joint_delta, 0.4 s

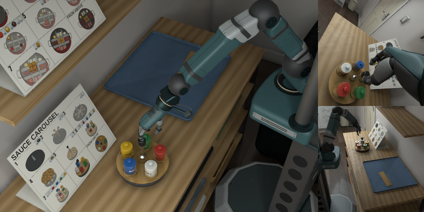R joints -60 31 101 10 -10, 361 530 227, 10 -3 -99, 38 92 1, 29, tips 15 17 124, 15 77 125, 6 44 74. Torso joints 666. Base. Camera -294 1330 1473, 42 -55 -73, -79 -61 0

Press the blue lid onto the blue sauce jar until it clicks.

R507468542496595499t500500500i500500500m500499500 B500500500
